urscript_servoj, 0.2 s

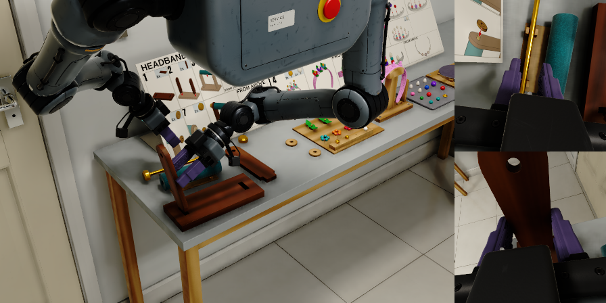R joints -10 4 -13 86 -70 -23 -11, 278 56 131, 0 88 -48, 100 -3 -6, 51. L joints 45 16 -73 65 -56 -12 23, 455 -28 117, -5 -50 -86, -99 10 0, 26. Torso joints 618. Base. Camera -713 545 909, 70 -45 -55, -56 -83 -3
servoj([-0.1711, 0.0760, -0.2345, 1.5041, -1.2223, -0.4002, -0.1834]) # right
rq_move(116) # right
servoj([0.7825, 0.2781, -1.2699, 1.1432, -0.9698, -0.2078, 0.4088]) # left
rq_move(185) # left
set_torso([0.618])
set_base([0.000, 0.000, 0.0000])

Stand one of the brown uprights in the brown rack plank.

servoj([-0.1682, 0.0772, -0.2342, 1.4992, -1.2218, -0.3969, -0.1868]) # right
rq_move(143) # right
set_base([0.000, 0.000, 0.0003])
